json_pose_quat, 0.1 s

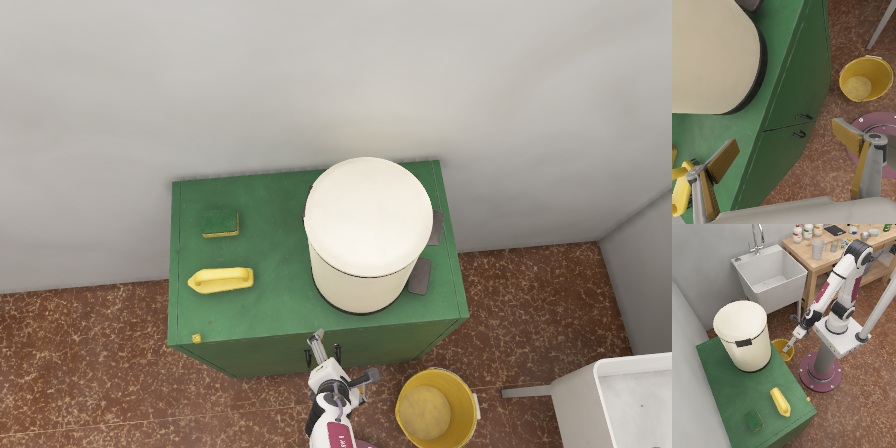R 420 -10 47, 48 -13 -87, -77 -53 -35, 144. Camera 269 16 1258, 37 -4 -93, -9 -100 0
{"arm": {"position": [0.420, -0.010, 0.047], "rotation": [0.065, -0.840, 0.478, -0.248], "gripper": 0.144}}

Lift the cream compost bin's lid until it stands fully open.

{}
